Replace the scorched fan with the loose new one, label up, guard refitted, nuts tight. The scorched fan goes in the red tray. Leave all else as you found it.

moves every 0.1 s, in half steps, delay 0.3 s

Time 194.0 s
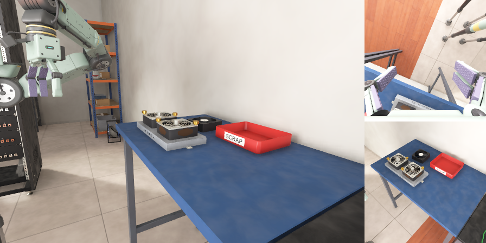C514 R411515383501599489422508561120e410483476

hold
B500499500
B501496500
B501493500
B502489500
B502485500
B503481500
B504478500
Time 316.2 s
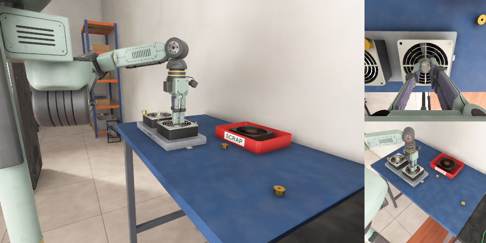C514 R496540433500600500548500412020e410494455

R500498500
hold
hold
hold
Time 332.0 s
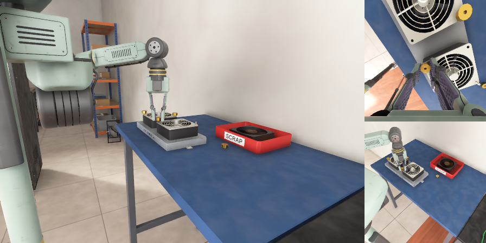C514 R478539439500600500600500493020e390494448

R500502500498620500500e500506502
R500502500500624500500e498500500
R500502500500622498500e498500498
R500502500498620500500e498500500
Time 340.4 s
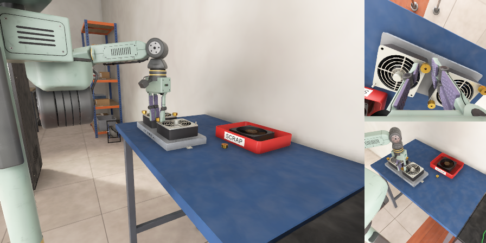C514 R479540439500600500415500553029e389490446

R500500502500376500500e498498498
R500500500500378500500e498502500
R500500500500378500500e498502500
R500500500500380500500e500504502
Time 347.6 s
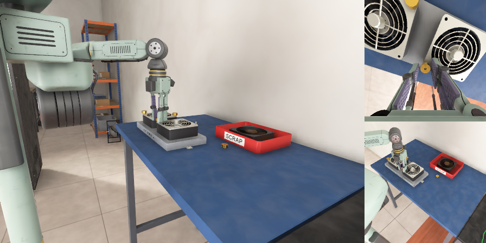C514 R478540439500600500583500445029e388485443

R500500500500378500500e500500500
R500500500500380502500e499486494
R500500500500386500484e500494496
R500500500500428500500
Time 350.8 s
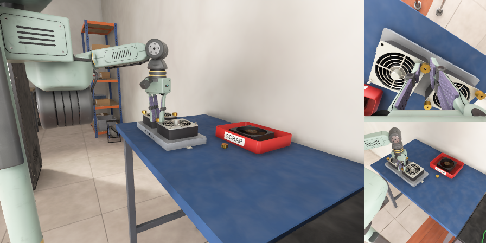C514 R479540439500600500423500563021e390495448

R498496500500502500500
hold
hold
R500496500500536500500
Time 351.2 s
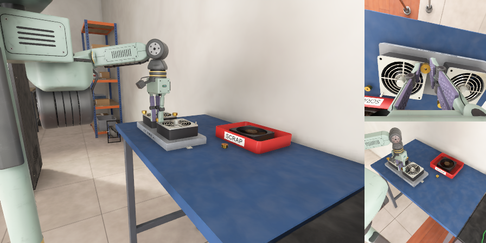C514 R479540439500600500438500578020e390493447

R500496500500568500500
R500496502500554498500
R500496500500522498500
hold
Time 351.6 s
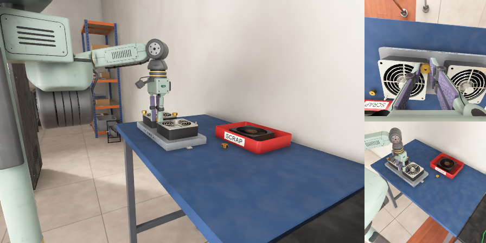C514 R478540439500600500452500588020e390494448

hold
R502496500
hold
R502496500500502500512
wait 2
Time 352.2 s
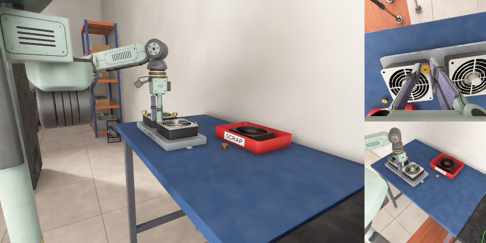C514 R478540439500600500467500594020e390498449

hold
hold
hold
hold
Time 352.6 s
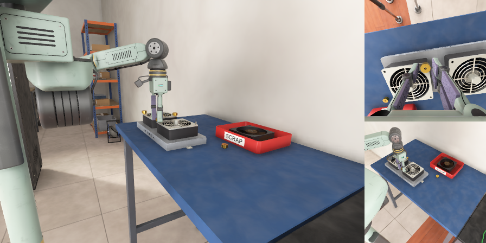C514 R479540439500600500467500595033e391498449

hold
R500484500
R502466498502496498500
R523460492509480493500
R546466484516460483500
R569478475524442464500
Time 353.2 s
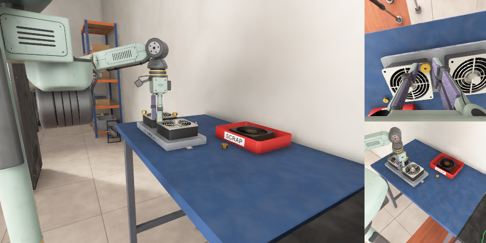C514 R479539439500600500467500595032e391498449

R581492472527430448500
R588498469518422438500
R588498469503422434500
R586498466482420440500e550506523
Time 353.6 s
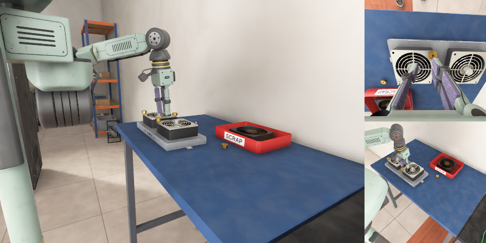C514 R487532436511599512444496583032e393489448

R586500464465416448500e573510533
R588502465452416455500e583510532
R586500464448416459500e593526533
R584500464445418466500e600528530
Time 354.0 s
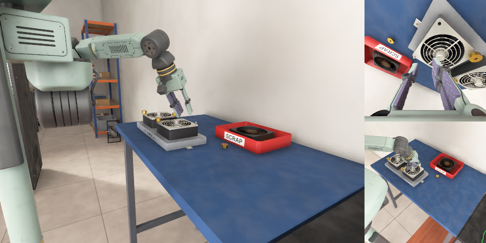C514 R505531429539587531412526539032e399484448

R582508466442418478500e603508514
R578520466441418502500e620492502
R565538468441422526500
R547560477449428543500
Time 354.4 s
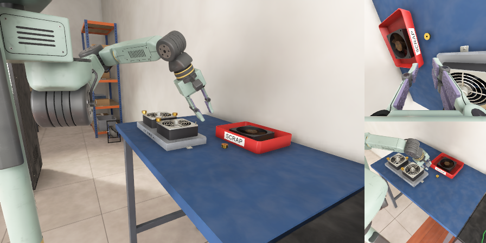C514 R523531422546585526420553471032e419488455

R528574485459434550500
R513572489474446540500
R504556496488464521500
R498532500495482510500
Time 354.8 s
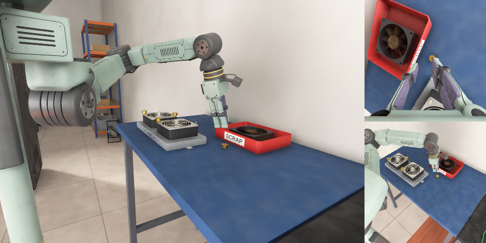C514 R537539416522597510449520416032e445487454

hold
hold
hold
hold
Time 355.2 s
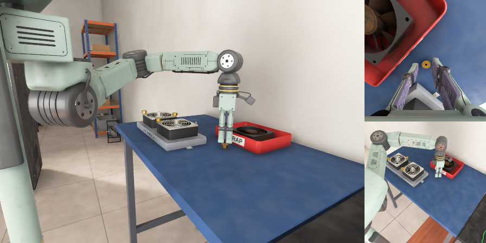C514 R539551414500600500474499403032e457491452

hold
R500510500
R500522498500500498500
R498528498
R498524498
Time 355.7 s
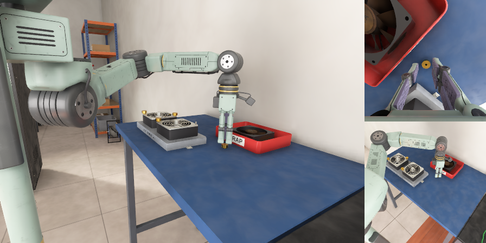C514 R539551414500600500474500403032e457491452

R500516498
hold
R500500500
R500498500500500500481
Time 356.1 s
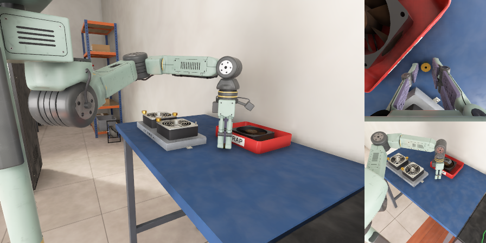C514 R539556414501600500474500403032e457493453

hold
R500500500
hold
hold
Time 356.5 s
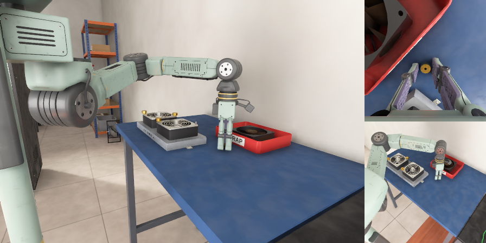C514 R539557414501600500474500403031e457493453

hold
hold
R500500500500500500490
hold
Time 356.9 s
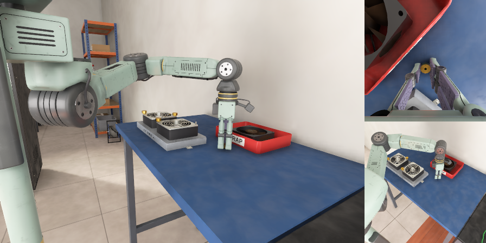C514 R539557414501600500474500403021e457493453

hold
hold
hold
R500488500
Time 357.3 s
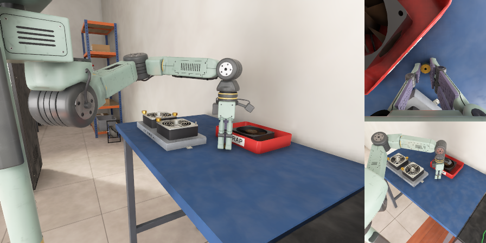C514 R539557414501600500474500403020e457493453

R500474500500494500500
R500452500500466500500
R498436500500434500500e493462489
R496428502500410500500e495474491
R491432505500396502500e493478493
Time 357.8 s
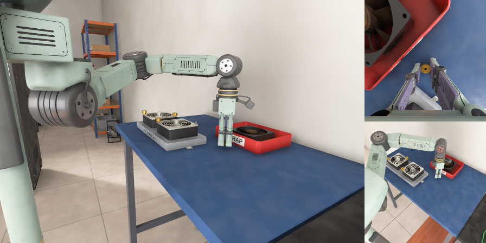C514 R539553414501600500478500402020e457492453

R483440510500388502500e486486499
R474450516500392500500e472482501
R464464520500390500500e461492508
R457474526500390500500e451486505
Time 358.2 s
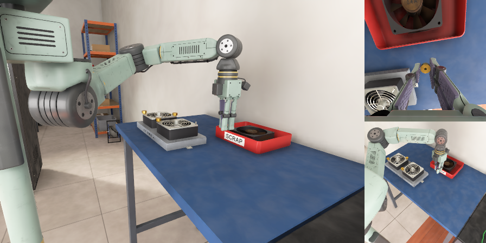C514 R537539415501600500544500410020e455486451

R453488527498390502500e449498509
R449494529498390502500e443498508
R444500533500390502500e435490504
R440502536500392502500e433502505
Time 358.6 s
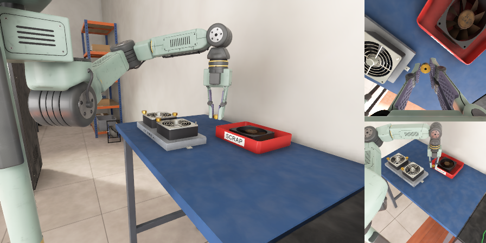C514 R529531419501600501595499470020e447483452

R449512531500408500500e441508506
R464522522500430500500
R481524512500462502500
R494520503
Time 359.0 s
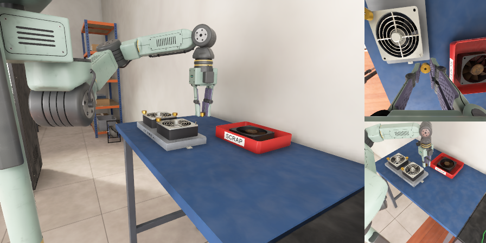C514 R518532426501600500589499545020e434482453

R500512500500498500500
hold
hold
hold
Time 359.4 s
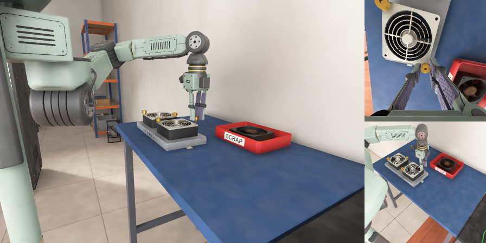C514 R514536428500600500576500565020e427483454

R500500500
R500502500498500502500
R500506500
R500512500
R500514500
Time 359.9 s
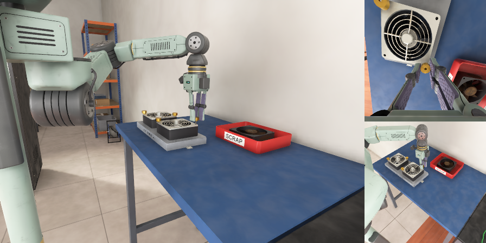C514 R514536428500600500575499566020e427483454

R500514500500508498500
R500508502500550498500
R500502500500596498500
R500502500500620500500e512552517
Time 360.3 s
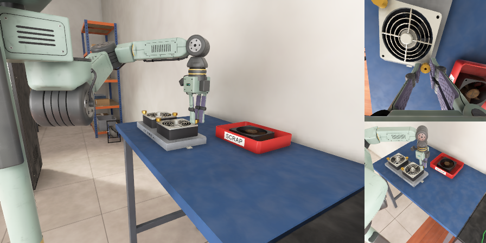C514 R514539428500600500576501566020e428484454

R500502500500622500500
R502502500498624500500e511532509
R502502500498624500500e504514504
R500502500500624498500e500502500
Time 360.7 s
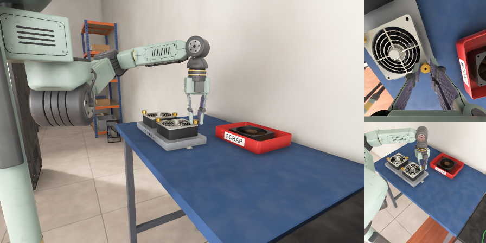C514 R514539428500600500600500504020e429491457

R500502500500624498500e498500500
R500502500498622498500e498500500
R502502500498626500500e500500500
R500502498500622500500
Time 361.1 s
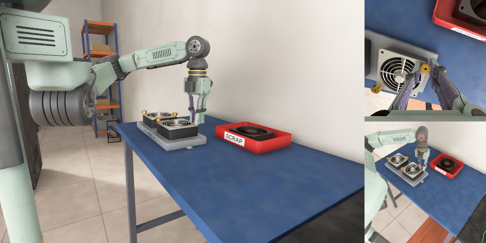C514 R514539429500600500566500425020e430495458

R500502498500622500500e502502500
R500502498498624500500e500500500
R500502498498624500500e498492498
R500502498498624500500e502502500
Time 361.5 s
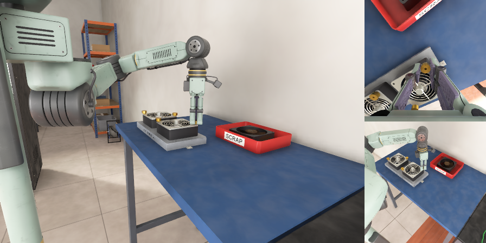C514 R514539429500600500482500402020e430495458

R500502498500622500500e498498500
R500502498500622500500e502508502
R500502498498626500500e498498500
R500502498498622500500
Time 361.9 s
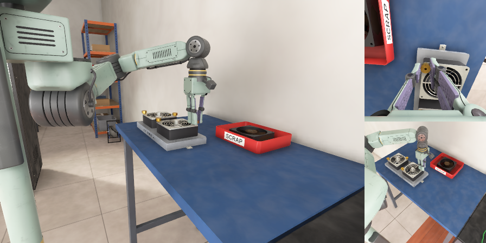C514 R514539428500600500412500452020e430495458

R498502500500622500500e498498500
R498502500500624498500e498502500
R498502500500626498500e494492497
R500502500500622500500e500506502
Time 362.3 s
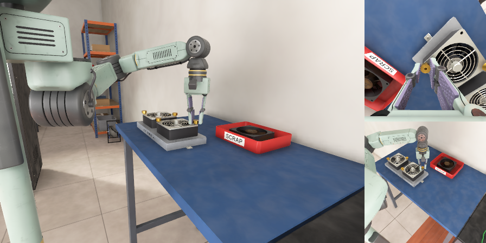C514 R514539428500600500408500538020e431495458

R500502500500614500500
R500502500498574500500
hold
R500502500500504500500
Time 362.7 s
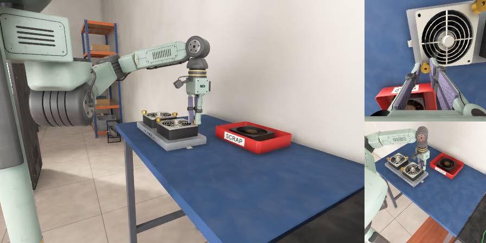C514 R514539428500600500473500596020e430495458

hold
R500500500500500500510
R500500500500498500509
R500500500500488500500
R500500500500446500500
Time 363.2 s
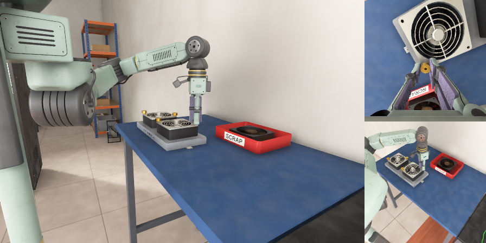C514 R514539428500600500495500600020e431498459

R500500500500404500500e489460489
R500498500500382500500
R500498502500376500500
R500500502500376500500
